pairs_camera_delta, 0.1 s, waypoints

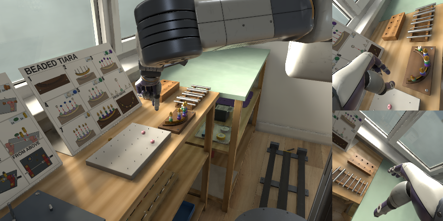R 227 -399 1087, 1 90 44, -89 -19 41, 96, tips 15 -12 123, 21 106 124, 4 106 125, -13 107 122, -28 104 102. L -39 -21 904, 9 88 46, 29 42 -86, 10, tips 15 -29 125, 15 -64 126, 6 -44 74, -10 -40 65, -21 -39 60. Base. Camera 475, -1 -90 -44

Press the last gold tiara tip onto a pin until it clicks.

R: position x=-1 y=+0 z=-1 | L: position x=-47 y=+21 z=-20 rotation rx=+0.0 ry=+11.5 rz=+6.1 grip=+1 thumb thumb_x=+0 thumb_y=+0 thumb_z=+0 index index_x=+0 index_y=+0 index_z=+0 middle middle_x=+0 middle_y=+0 middle_z=+0 little little_x=+0 little_y=+0 little_z=+0 | base forward=+0 left=+0 turn_left=+0.0
